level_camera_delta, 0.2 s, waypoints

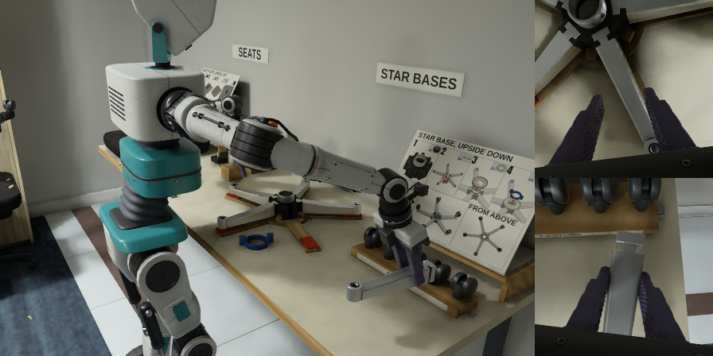R 349 575 894, 35 92 14, 39 -1 -92, 36. L -54 562 1558, 27 94 -19, -82 12 -55, 52. Base. Camera 692, 0 35 94, 100 -1 0

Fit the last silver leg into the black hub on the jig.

R472492554501480501464 L464497529514532498500 B500500500
